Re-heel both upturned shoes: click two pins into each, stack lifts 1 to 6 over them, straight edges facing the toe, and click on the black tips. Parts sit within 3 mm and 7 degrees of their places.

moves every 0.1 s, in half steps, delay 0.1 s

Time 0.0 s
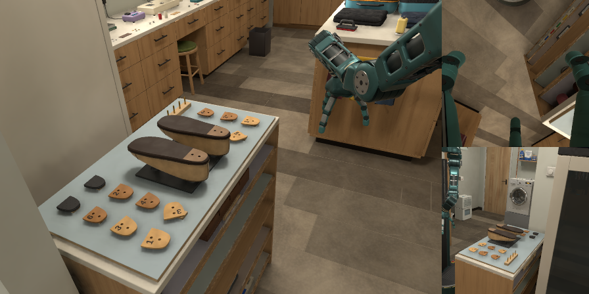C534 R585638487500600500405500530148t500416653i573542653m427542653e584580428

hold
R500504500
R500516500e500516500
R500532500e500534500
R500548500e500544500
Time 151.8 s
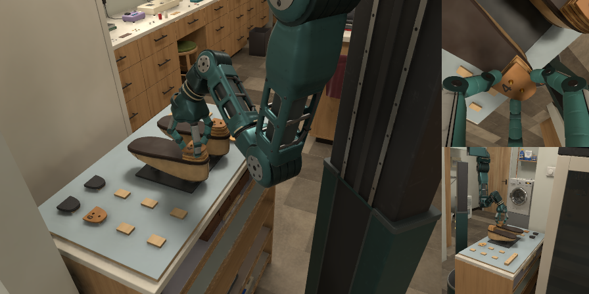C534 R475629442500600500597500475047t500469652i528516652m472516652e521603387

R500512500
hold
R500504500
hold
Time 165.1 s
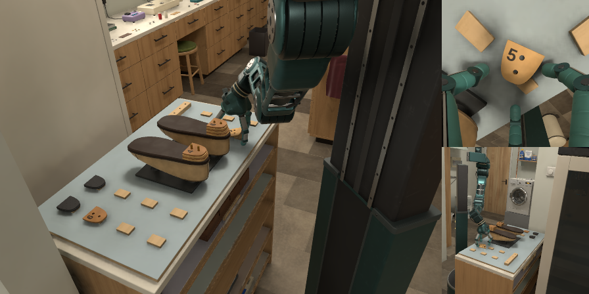C534 R506657500500600500599500486084t500450652i544525652m456525653e527594431

R507498495
hold
hold
hold
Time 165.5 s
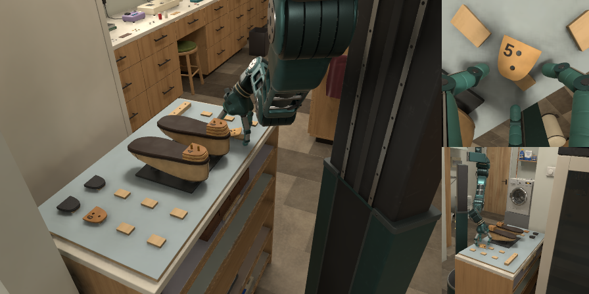C534 R508657499500600500599500486084t500450652i544525652m456525653e527595430

R500488500t500505500i496497500m504498500
R500476500
R498476502500504500500t500505500m504497500
R495482505500512500500t500505500i496498500m504497500
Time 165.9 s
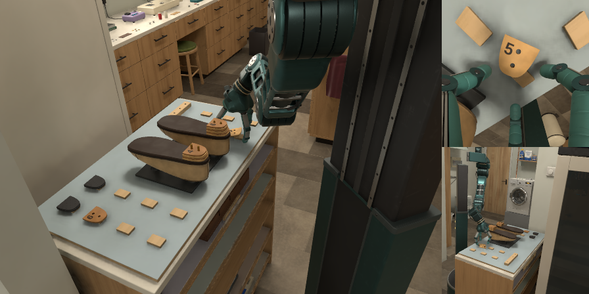C534 R508654499500600500599500485077t500454653i541524652m459524653e527595430

R492490511500518500500t500505500i496498500m504497500
R492496515500522500500t500505500i496498500m504497500
R489500519500528500500t500505500i496498500m504497500
R487500520500532500500t500505500i496498500m504497500
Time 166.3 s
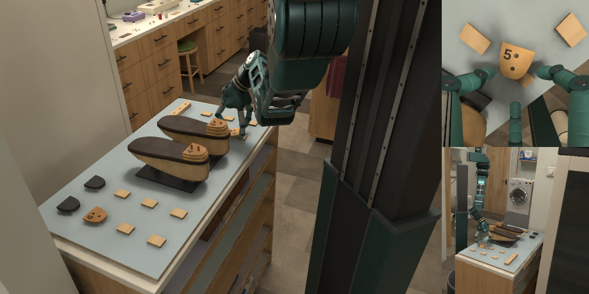C534 R506652501500600500596500472067t500459653i537521652m464521653e527595430

R485500522500534500500t500505500i496498500m505497500
R487500522500534500500t500505500i496498500m505497500
R485500522500536500500t500505500i496498500m505497500
R484498524502536500500t500505500i496498500m505497500
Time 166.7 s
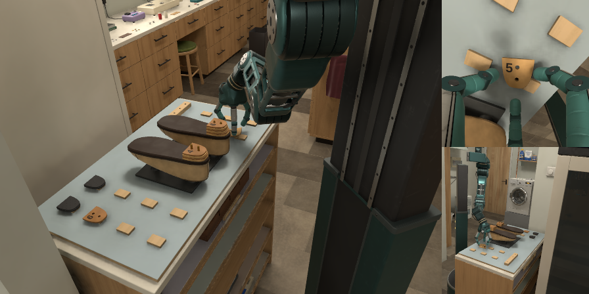C534 R503652506499600499586500449055t500466653i533519652m469518653e524594431

R486498524502536498500t500505500i496498500m505497500
R487500522500534498500t500505500i496498500m505497500
R485502520500532500500t500505500i496498500m505497500
R487502520500530500500t500505500i496498500m505497500
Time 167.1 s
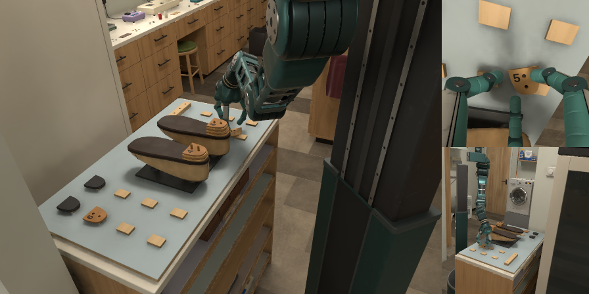C534 R500652511500600500570500428043t500472653i528516652m475514653e521592433

R489502517500528500500t500505500i496498500m505497500
R492502515502524500500t500505500i496498500m505497500
R492502513502520500500t500505500i496498500m505497500
R492502511500516500500t500505500i496498500m505497500
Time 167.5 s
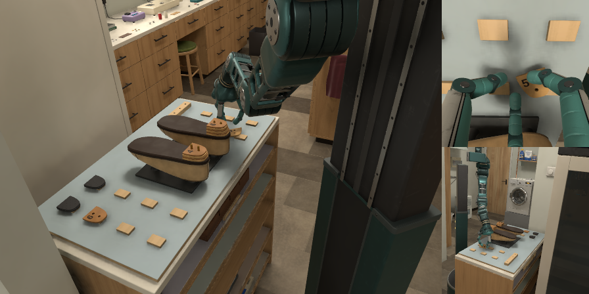C534 R498652515500600500554500416031t500478653i524514652m481511653e519590435

R495502507500512500500t500505500i496498500m505497500
R497502504500508500500t500505500i496498500m505497500
R500502502t500505500i496498500m505497500
Rt500505500i496498500m505497500
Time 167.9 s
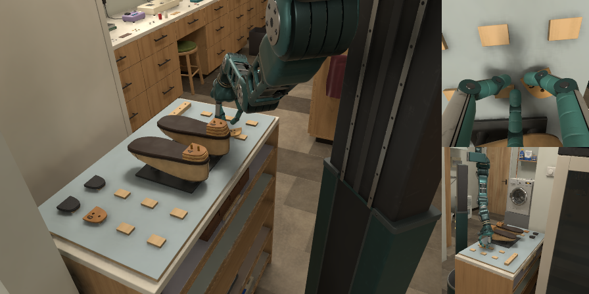C534 R497653516500600500548500412019t500484653i519511652m486508653e518588436

R500500500t500505500i496498501m505497500
Rt500505500i496498500m505497499
Rt500505500i496498500m505497499
Rt500505500i495497500m505497500
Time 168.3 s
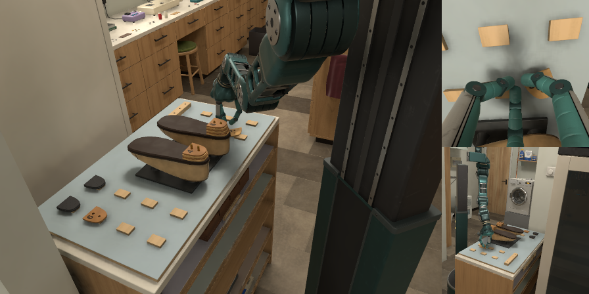C534 R497653516500600500548500412008t500490653i515509653m492505653e518588436

Rt500505500m504498500
R500506500500502498500i495497500
R500512500i495497500
R498512498i495497499
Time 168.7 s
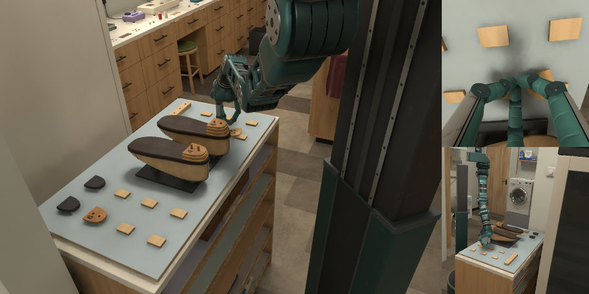C534 R497654516500600500547500412001t500493654i510506653m493504654e517588436

R500510500i495497499
Rt500505497i496498498m506497497
Rt500506497i496498497m507496496
hold
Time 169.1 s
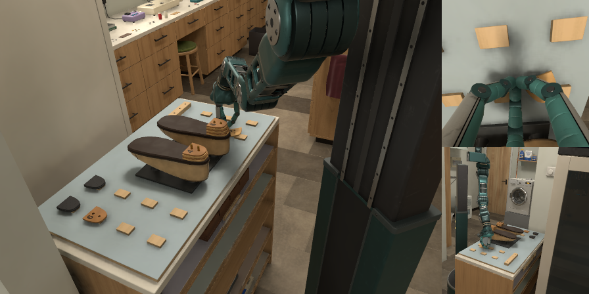C534 R497655516500600500547500412000t500493654i508505653m493504654e517588436

R500500498t500506497i495497497m508496496
Rm507496496
Rt500505497
R500500500m506496496
R500506500
R500512500
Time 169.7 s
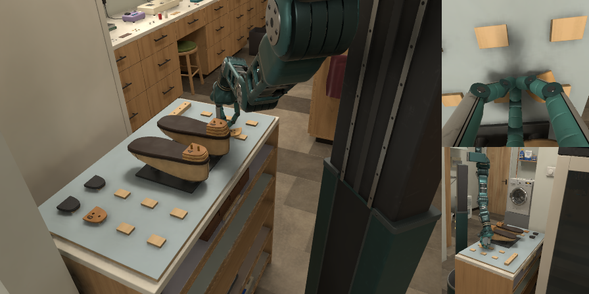C534 R497656516500600500547500412000t500493653i508504652m494504654e517588436

R500512500t500505497
R500510500m506497497
R503506496
R505502491t500504498
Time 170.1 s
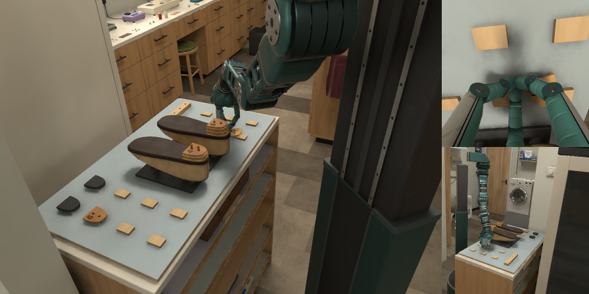C534 R497658516500600500547500412000t500493653i507504652m494504653e517587437

R510502485m505497497
R513502484
R513502484t500504497
R513502484
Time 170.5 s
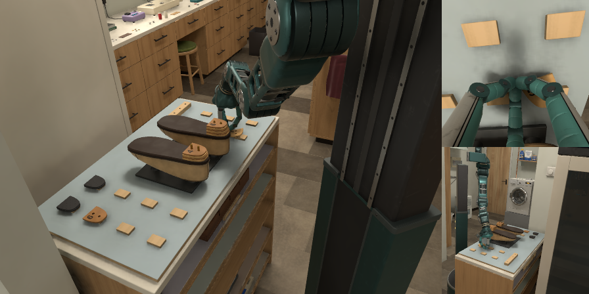C534 R499658514500600500547500412000t500493653i507504652m494504653e518591434

R513502484
R513502484t500504498
R513500484i496498498m504498497
R513500484
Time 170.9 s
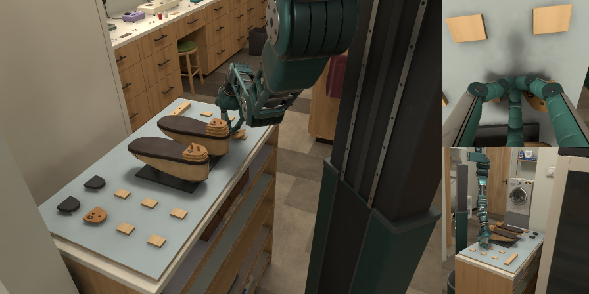C534 R501658510500600500547500412000t500492652i507504652m494504653e520595430

R505500493
R500496502
R495488507
R495480507
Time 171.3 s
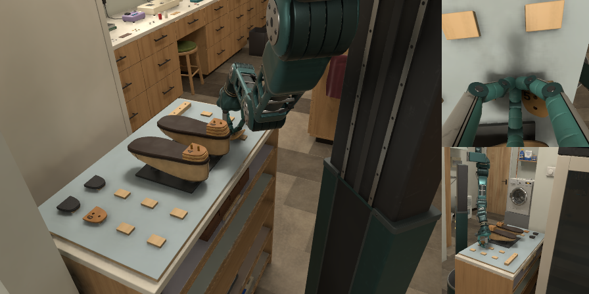C534 R502658509500600500547500412000t500492652i507504652m493504653e521596428

R497474504
R500472498
R503482496
hold
